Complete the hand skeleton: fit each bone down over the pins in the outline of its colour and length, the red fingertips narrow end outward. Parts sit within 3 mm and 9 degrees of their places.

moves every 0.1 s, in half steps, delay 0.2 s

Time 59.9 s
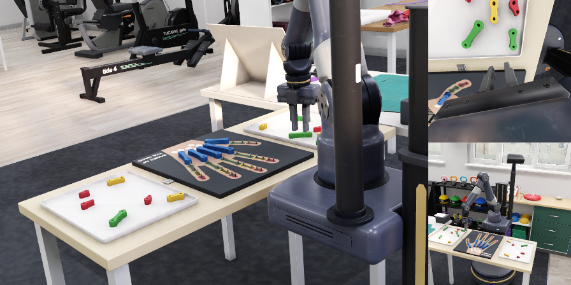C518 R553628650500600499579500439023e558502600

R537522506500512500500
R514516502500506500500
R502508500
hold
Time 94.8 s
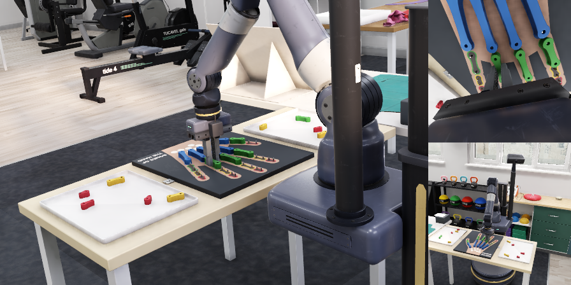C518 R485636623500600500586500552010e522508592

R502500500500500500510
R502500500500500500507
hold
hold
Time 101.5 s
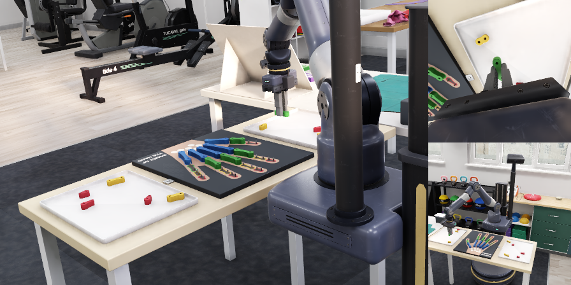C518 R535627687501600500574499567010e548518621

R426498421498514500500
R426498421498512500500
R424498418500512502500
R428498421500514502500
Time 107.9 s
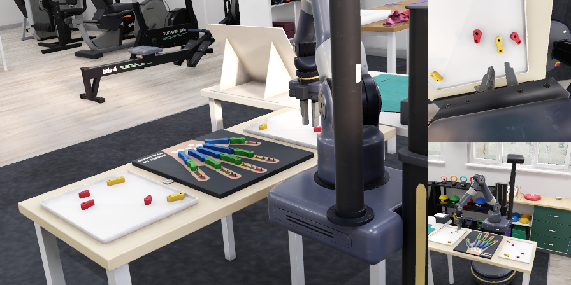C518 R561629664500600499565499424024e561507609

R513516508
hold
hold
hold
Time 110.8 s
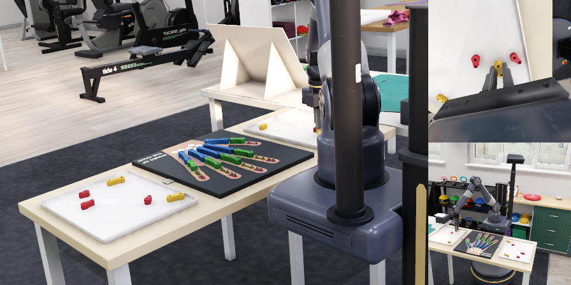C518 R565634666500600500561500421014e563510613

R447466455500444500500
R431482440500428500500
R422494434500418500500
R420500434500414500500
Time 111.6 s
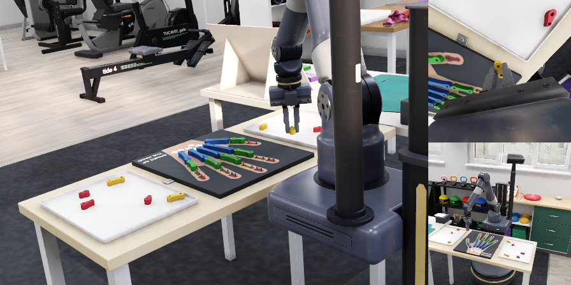C518 R537627644501600500599499511014e551501596

R422508434500416502500
R434516444498430502500
R448520457498446502500
R470518475500468500500
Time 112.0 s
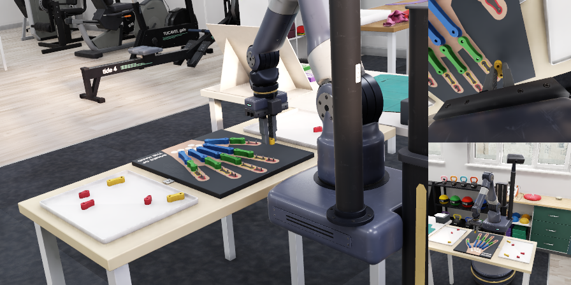C518 R521629630501600500576499565014e544500590

R489512490500488500500
R498506498
R502502500500500502500
R502500500
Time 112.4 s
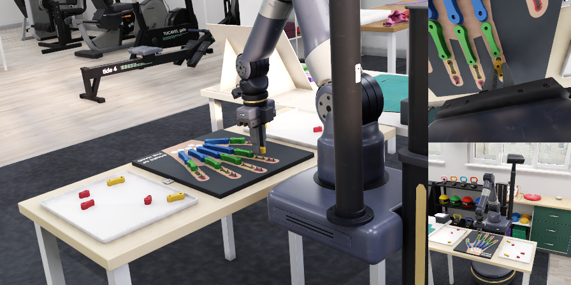C518 R517632627501600500565500576014e540501591

hold
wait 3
R502498502
hold
hold
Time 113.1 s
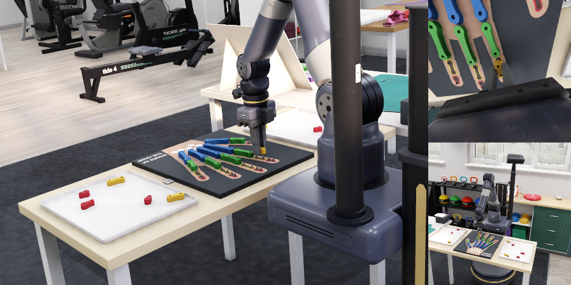C518 R517632627500600500565500576014e540501591

hold
R500504500
R500510500
R500514500500502500500
R500514500
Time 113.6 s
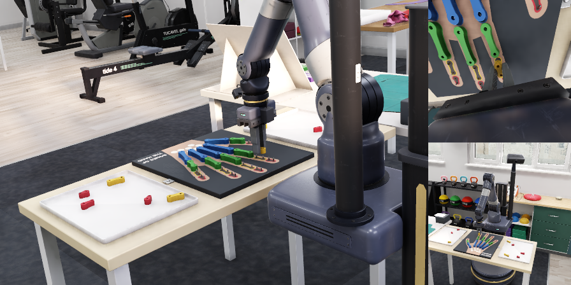C518 R517632628500600500565500576014e540501592

R500514500
R500514500
R502508500
hold
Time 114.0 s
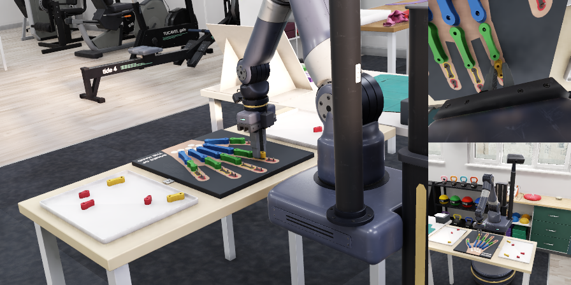C518 R517636628500600500566500575014e538503595

hold
R500502500500500500510
R500500500500500500508
hold
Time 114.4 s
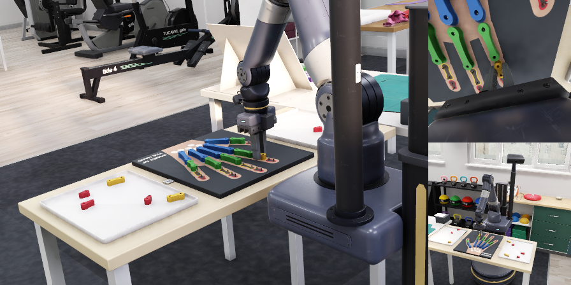C518 R517636628500600500566500575014e538503595

hold
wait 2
R502488498
R500478498
R496468499500498500500
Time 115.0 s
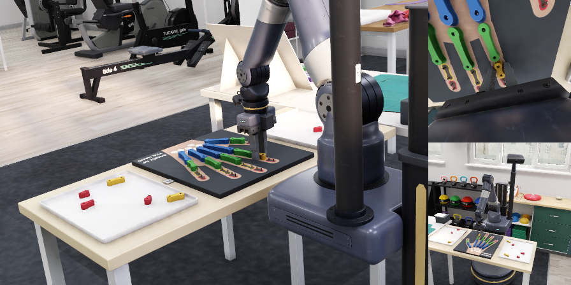C518 R517635628500600500566500575022e538503594

R488464498500494500500
R463466492500486500500
R433474487500476500500
R413486485500468500500
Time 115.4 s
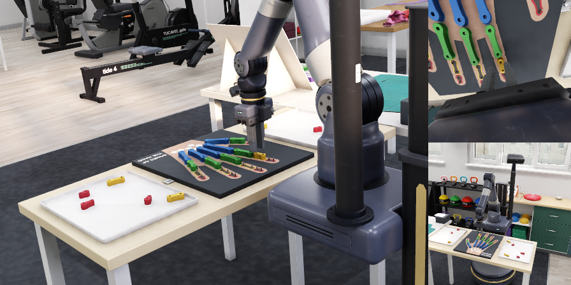C518 R513628627500600500562500579022e540500589

R403496484500466500500
R397500483500464500500
R398500481500464502500
R400500481500464502500
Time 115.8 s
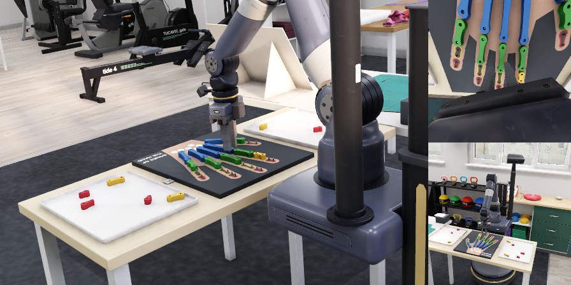C518 R492627624501600500540499592022e530503588

R398500481500462502500
R398500481500462500500
R400500481500464500500
R399500483500464502500
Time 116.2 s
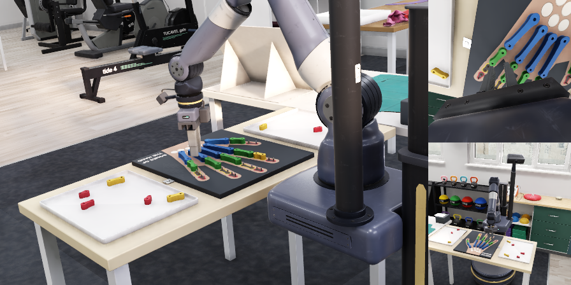C518 R470627620501600500513499599022e518508587

R401498483498464502500
R402498482500464502500
R402500482500464502500
R400504481500464500500
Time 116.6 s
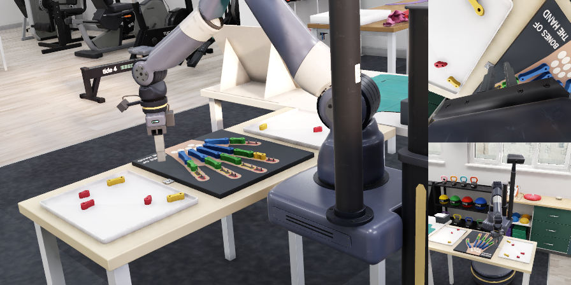C518 R447627617501600500486500599022e506517587

R405512484500466500500
R419520486500470502500
R437524489500476502500
R464520494500486502500
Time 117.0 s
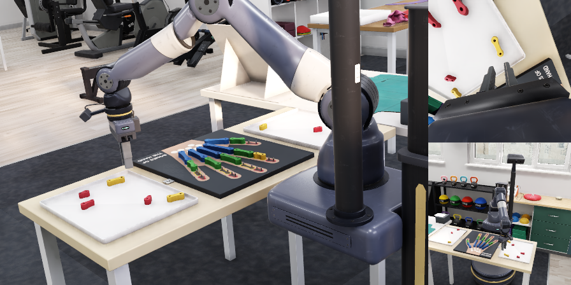C518 R426630614501600500461500592022e494529586

R488512498
R500504500
hold
hold
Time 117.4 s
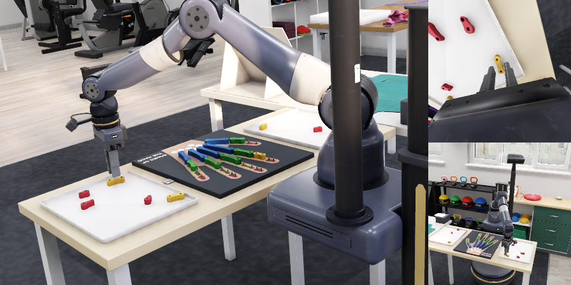C518 R421633613501600500456500590022e490534586

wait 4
R504496499
hold
hold
hold
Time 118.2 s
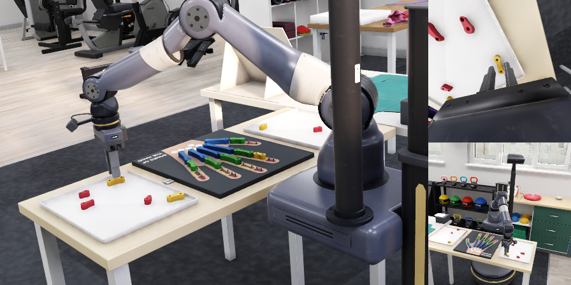C518 R422633613500600500456500590022e490534586

R502510500
R502520500
R502524500
R502522498
R502512498
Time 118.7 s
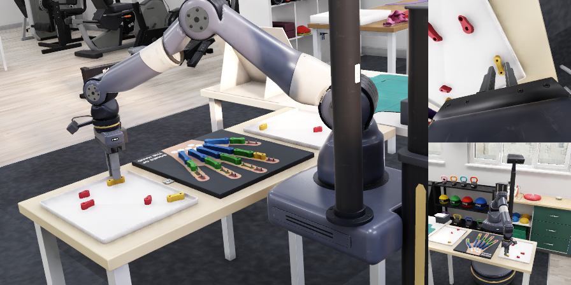C518 R421636613501600500456500590022e489536587

hold
R504498501
R504498501500500500478
hold
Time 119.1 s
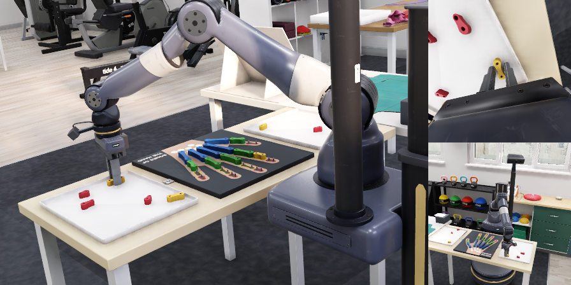C518 R422638613500600500456500590022e489536587

hold
hold
hold
hold
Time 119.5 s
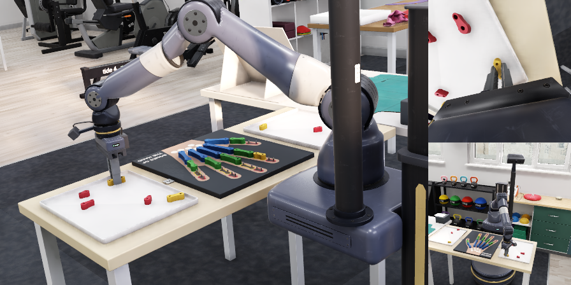C518 R422638613501600500456500590010e489536587

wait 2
R502486500
R502472500
R504460499
R512454500500504500500
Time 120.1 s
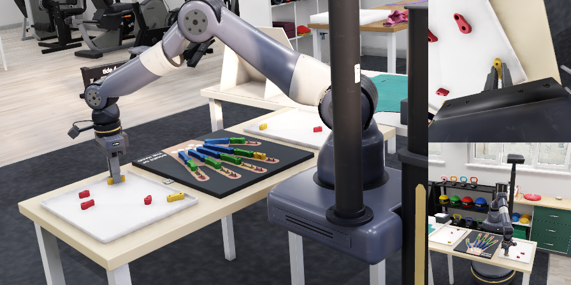C518 R422636613501600500456500590010e489535587

R534458502500514500500
R558466504500524500500
R575480502500532500500
R583492502500536500500
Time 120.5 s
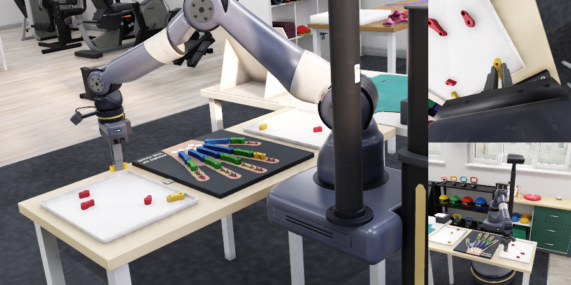C518 R428627613500600500465500594010e496527586

R585498502500536500500
R584498504500536500500
R584498504500536498500
R584498504500536498500
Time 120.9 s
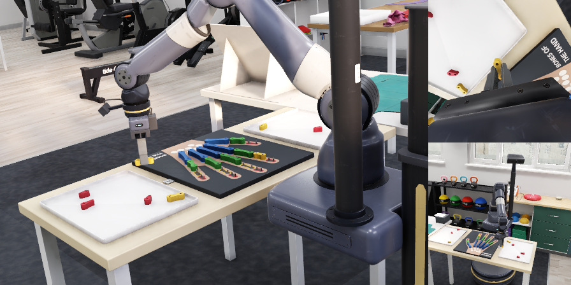C518 R446627614500600500491500600010e506516585

R584498504500536500500
R585498502500536500500
R587498502500538500500
R586498504500538500500
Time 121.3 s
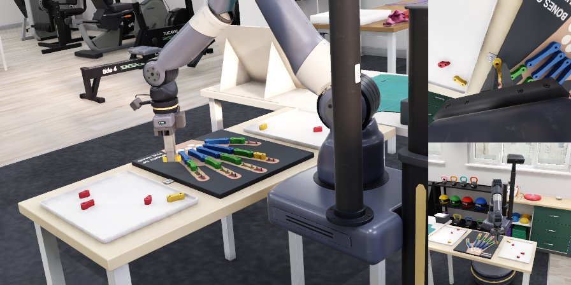C518 R464627614500600500519500598010e516509584

R586498504500536500500
R584498504500536498500
R584498504500536498500
R584500504500536500500
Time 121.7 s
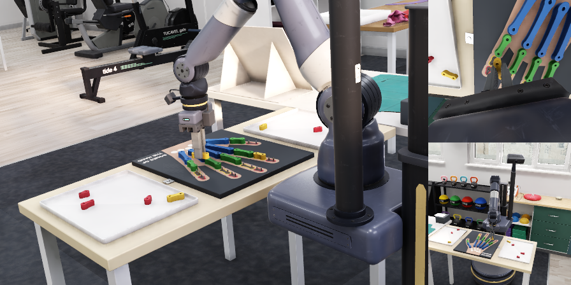C518 R483626614500600500545500589010e527503583

R585504502500536500500
R583508502498536500500
R570514504500530498500
R554518503500522498500
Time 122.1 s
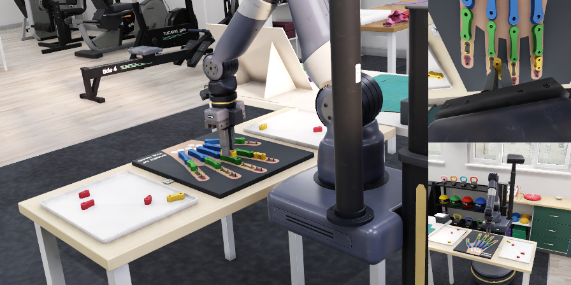C518 R500627614500600500568500574010e536499583

R530516501500512500500
R512512500500506500500
hold
hold
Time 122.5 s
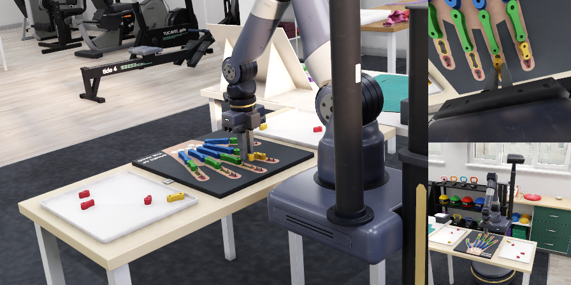C518 R508631615500600500576500565010e537499584

R502500500
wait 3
R500500500
hold
R500500500
hold
hold
R500506500
R500510502
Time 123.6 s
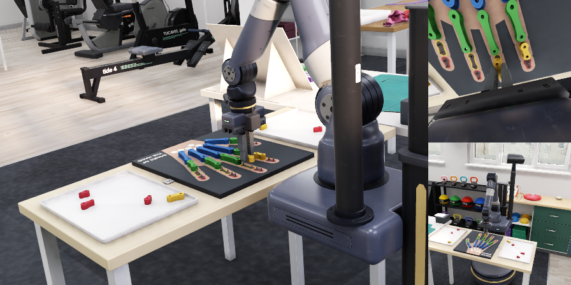C518 R508631615500600500576500565010e537500585

R500514502
R502514500
R502514498
R502512500
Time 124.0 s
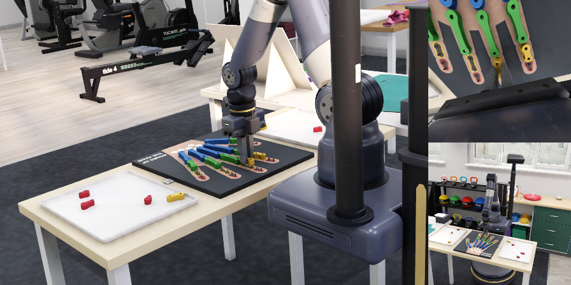C518 R508634615500600500576500565010e535501587

R500508500
hold
hold
R502500500500500500510
